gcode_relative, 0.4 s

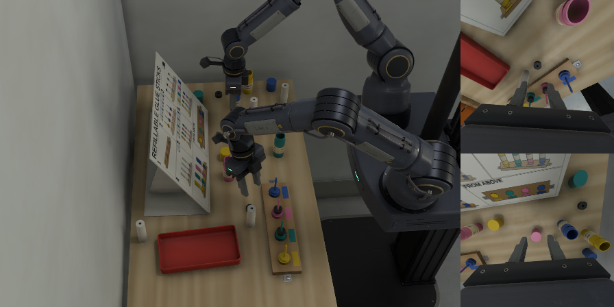R 514 -246 128, 0 0 -100, -9 -100 0, 42. L 489 83 112, -18 19 -97, -74 -68 0, 42. Base. Camera 636 1059 1430, -6 -64 -77, -100 7 1

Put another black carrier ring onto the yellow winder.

T1 G91 G1 X22.1 Y-92.3 Z-5.4 A0.0 B-0.1 C-3.6 S41.5
